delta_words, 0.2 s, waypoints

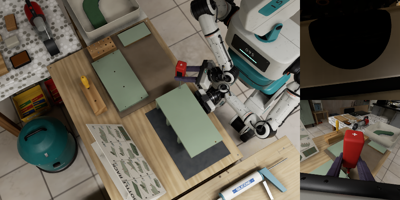R 74 1362 709, -81 51 30, 36 2 93, 42. L 88 1568 585, -87 0 -49, 49 0 -87, 16. Base. Camera 1628, -4 92 39, 100 5 0

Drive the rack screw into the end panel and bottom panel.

R down 4 close 10 L up 1 tipaway 0 close 16 B500500500
